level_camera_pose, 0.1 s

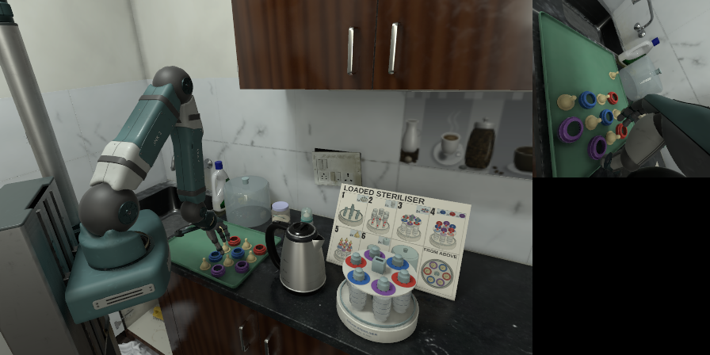R -195 625 914, 29 96 -2, 5 0 100, 62, tips 15 9 124, 23 86 125, 6 85 126. Base. Camera 752, -3 38 92, 100 7 0
R451656478529596498505500600062t500500500i500500500m500500500 B500500500

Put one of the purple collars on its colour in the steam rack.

R445665479528596500500500600062
